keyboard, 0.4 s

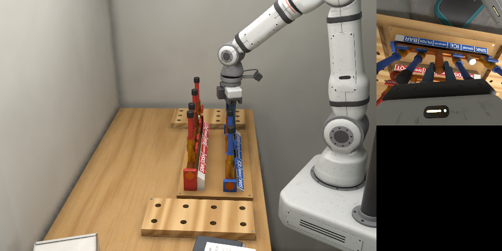R 128 588 1271, 0 100 0, 15 0 -99, 24. Base. Camera 749, -1 43 90, 100 2 0

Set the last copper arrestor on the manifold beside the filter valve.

> e22 x24
